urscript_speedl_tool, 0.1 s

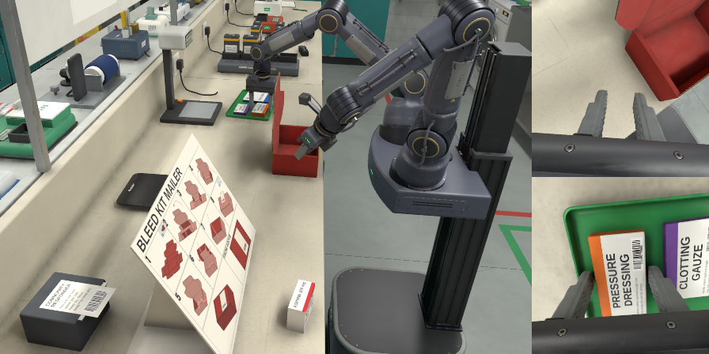R 1 724 1783, 0 100 0, -98 0 21, 61. L 120 606 1191, -35 81 48, 68 -14 72, 29. Base. Camera 744, 1 50 87, 100 -3 0

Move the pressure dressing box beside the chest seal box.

speedl(in_tool([0.001, -0.002, 0.004, -0.03, 0.02, 0.00]), a=5) # right
rq_move(117) # right
speedl(in_tool([0.000, 0.000, 0.000, 0.00, 0.00, 0.00]), a=5) # left
rq_move(189) # left
set_base([0.000, 0.000, 0.00])
